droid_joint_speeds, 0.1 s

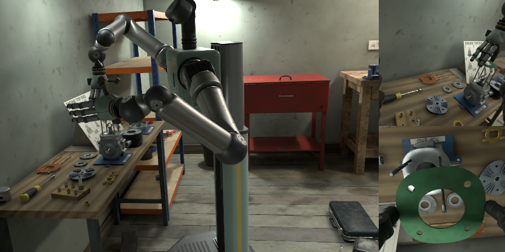R joints 135 31 -115 120 -69 32 107, 443 -125 271, 0 3 -100, 35 94 3, 94, tips 0 -57 145, 23 88 139, 0 55 147, -23 89 139. L joints -12 54 49 117 -67 41 163, 452 339 372, 49 -87 -7, -85 -50 18, 126, tips 0 76 145, 23 -74 147, 0 -74 147, -23 -74 147. Torso joints 685. Base. Camera 378 1495 596, -19 -94 -27, -98 21 -5

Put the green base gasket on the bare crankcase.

[0.04, 0.35, -0.01, 0.31, -0.03, 0.01, -0.02, 0.37, 0.000, 0.000, 0.000, 0.000, 0.000, 0.000, 0.000, 0.000, 0.000, 0.000, 0.000, 0.000, 0.00, 0.00, 0.00, 0.01, 0.00, 0.00, 0.00, 0.00, 0.000, 0.000, 0.000, 0.000, 0.000, 0.000, 0.000, 0.000, 0.000, 0.000, 0.000, 0.000, 0.000, 0.000, 0.000, 0.00]
